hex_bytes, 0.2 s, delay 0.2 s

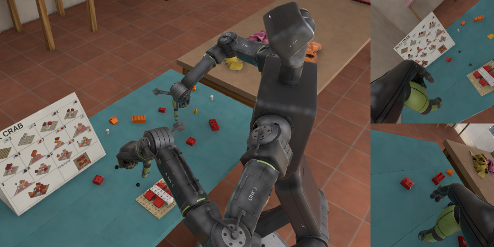R 2 1106 1368, 0 100 0, 10 0 99, 79, tips 15 0 125, 24 94 126, 6 94 126, -10 40 66, -22 39 60. L -112 829 746, 0 100 0, 75 0 -66, 22, tips 15 -21 124, 15 -73 125, 6 -44 74, -10 -40 66, -22 -40 59. Base. Camera 1164, 2 65 76, 100 -4 0

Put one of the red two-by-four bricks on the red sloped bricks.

835AA17F68067FB95D2E88008008008008008008008008008008008008008008008047FE7FF800800800C32800800800800800800800800800800800800800800800800800800
